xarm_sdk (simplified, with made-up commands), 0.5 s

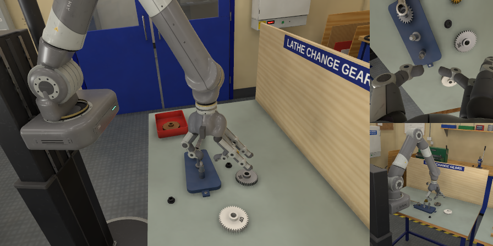R 499 -23 113, 0 0 -100, 99 -16 0, 32, tips 0 -29 158, 30 123 159, 0 26 160, -30 125 157. Base. Camera 544 -642 619, -15 85 -51, 99 12 -9
arm.set_servo_cartesian([499.4, -23.3, 112.6, -179.9, -0.2, 80.5])
arm.set_gripper_position(177)
arm.move_thumb(0.0, -28.9, 158.3)
arm.move_index(30.3, 122.8, 158.8)
arm.move_middle(0.0, 26.2, 159.8)
arm.move_ring(-30.3, 124.5, 157.2)
base.move(0.0, 0.0, 0.0)

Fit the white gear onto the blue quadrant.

arm.set_servo_cartesian([557.5, -127.7, 110.4, -180.0, -0.1, 99.0])
arm.move_thumb(0.0, -29.0, 158.3)
arm.move_index(30.3, 125.3, 156.4)
arm.move_middle(0.0, 26.3, 159.7)
arm.move_ring(-30.3, 124.0, 157.3)
